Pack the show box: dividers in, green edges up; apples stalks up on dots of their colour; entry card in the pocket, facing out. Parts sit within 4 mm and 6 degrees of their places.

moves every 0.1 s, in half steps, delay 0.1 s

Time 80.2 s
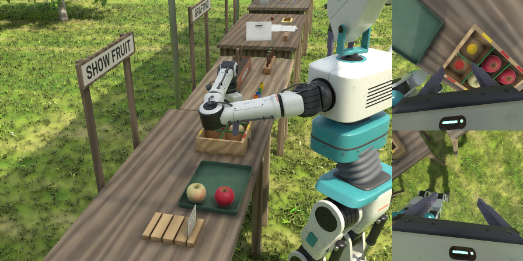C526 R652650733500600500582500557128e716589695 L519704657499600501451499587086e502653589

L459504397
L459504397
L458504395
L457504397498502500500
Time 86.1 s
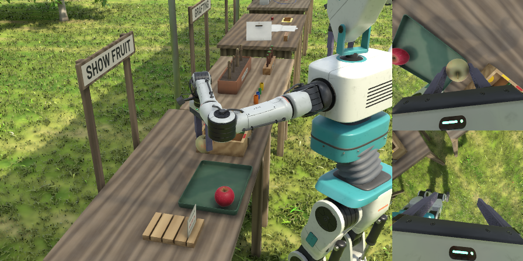C526 R652650733500600500582500557128e716589695 L495702627501600500453501588067e507646554

L518502603e479524604
L520504604e487522604
L518502603e494514599
L517502593
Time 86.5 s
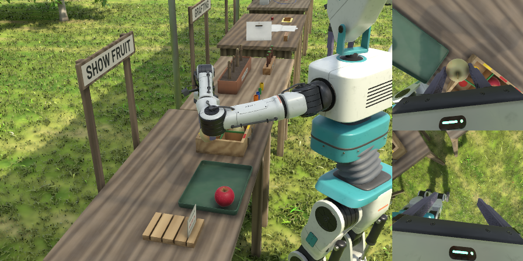C526 R652650733500600500582500557128e716589695 L499703650501600499453501588067e502651577

L514502579
L509502556
L506500536
L502498517
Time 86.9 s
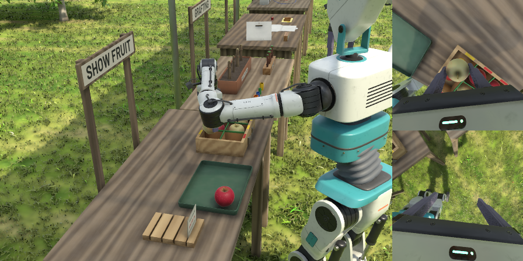C526 R652650733500600500582500557128e716589695 L502703667500600499453501588067e503653594

hold
hold
hold
hold
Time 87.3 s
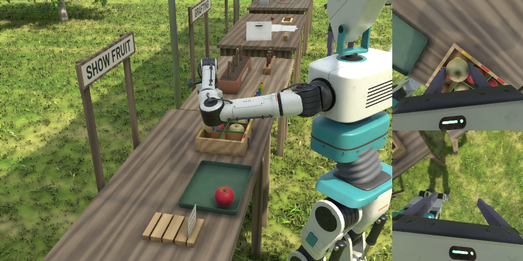C526 R652650733500600500582500557128e716589695 L502703669500600500453500588067e503653596

L502512500500498500500
L502528500500496500500
L500544498
L500554500
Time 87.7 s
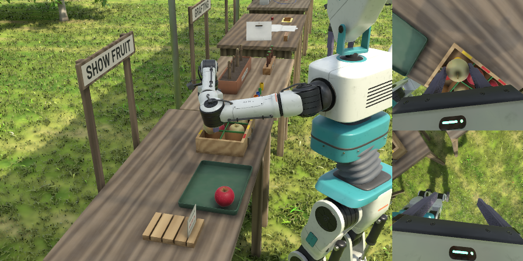C526 R652650733500600500582500557128e716589695 L502706669500600500451500587067e503654596

L502554500500502500500
L502548500500504500500
L502536500
L502524500
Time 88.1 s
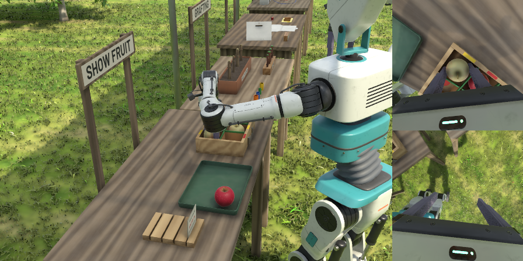C526 R652650733500600500582500557128e716589695 L502718669500600500452500588067e504659595

L500510502
L500502500
hold
hold
L500504500500500500510
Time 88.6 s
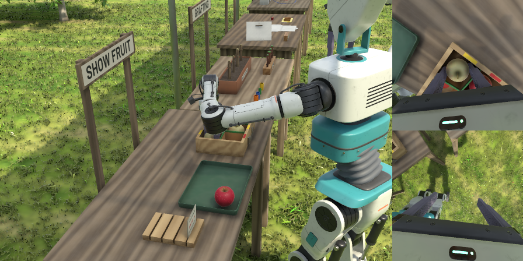C526 R652650733500600500582500557128e716589695 L503721669500600500453500588067e504660595

L500504500500500500504
hold
hold
L500500500
hold
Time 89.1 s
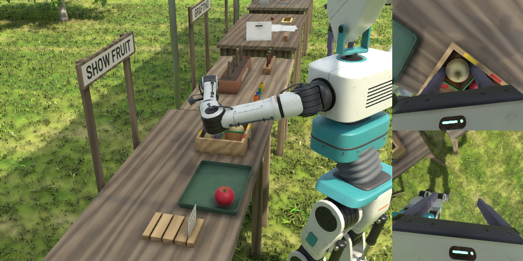C526 R652650733500600500582500557128e716589695 L503721669500600500453500588077e504660595

hold
hold
hold
L500486500
L500470500
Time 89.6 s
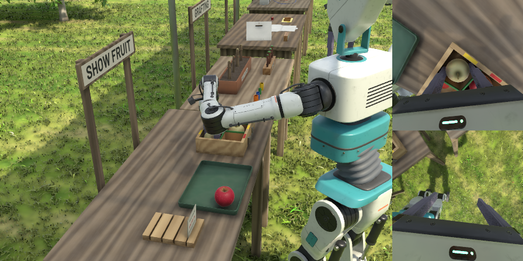C526 R652650733500600500582500557128e716589695 L503721669500600500453500588071e504660595

L500446500
L499430494500500500515
L502434466
L503448435
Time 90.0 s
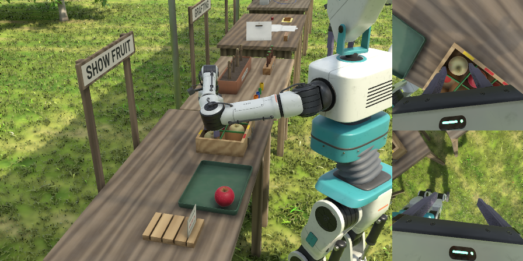C526 R652650733500600500582500557128e716589695 L503708668500600500453500588071e503656595

L506474409e492478416
L507496397
L508506393
L508506393
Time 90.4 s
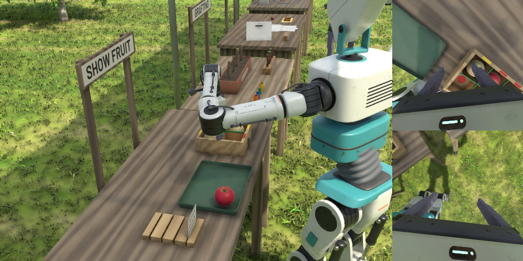C526 R652650733500600500582500557128e716589695 L504704648500600501453499588086e502652577

L508506391
L508504391
L508504393
L508504393
